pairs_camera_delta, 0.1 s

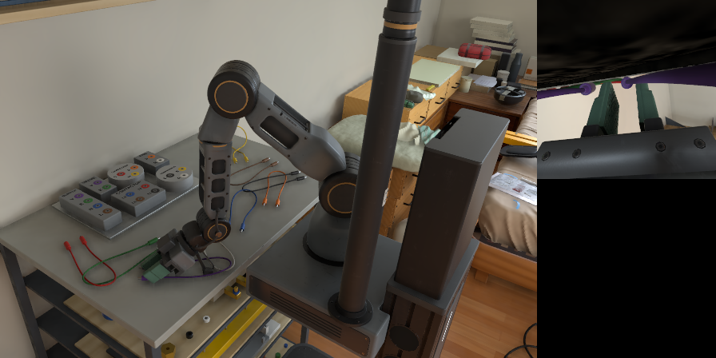R -281 219 1086, -79 61 1, 36 48 -80, 23. Base. Camera 772, 4 -86 -50

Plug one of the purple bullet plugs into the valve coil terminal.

position x=+0 y=+4 z=+3 rotation rx=+0.0 ry=+0.1 rz=+0.0 | base forward=+0 left=+0 turn_left=+0.0
